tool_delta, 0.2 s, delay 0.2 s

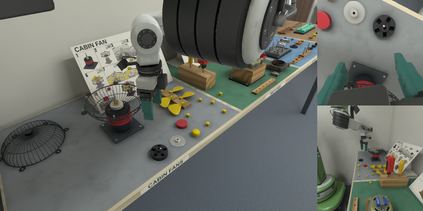R -41 368 495, 0 100 1, -28 0 -96, 74. Base. Camera 531, -4 59 81, 100 7 0

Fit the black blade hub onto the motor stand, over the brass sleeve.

R524542583499501423500 B500500500
